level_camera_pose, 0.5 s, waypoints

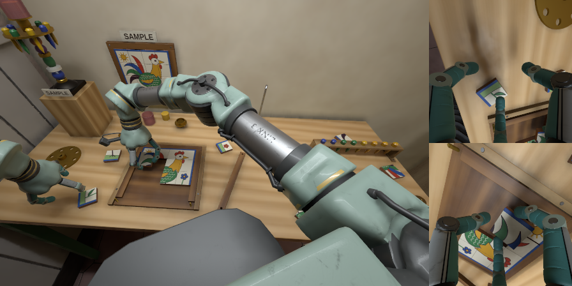R -252 512 378, 0 98 -21, 5 21 98, 49, tips 0 -26 144, 33 13 146, -33 14 146. L -475 512 277, -10 96 25, -40 -27 88, 77, tips 0 46 147, 41 -24 147, -40 -24 147. Base. Head -21 47. Camera 569, 1 73 68, 100 -1 0
R437628345500598479505521598049t500500500i500500500m500500500 L381628319490596525460473588077t500500500i500500500m500500500 B500500500 E500500

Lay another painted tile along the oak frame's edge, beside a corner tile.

R439627345499598479505521598035i485497496m515497496 L383627319489596525460473588078m501500501 B499498499
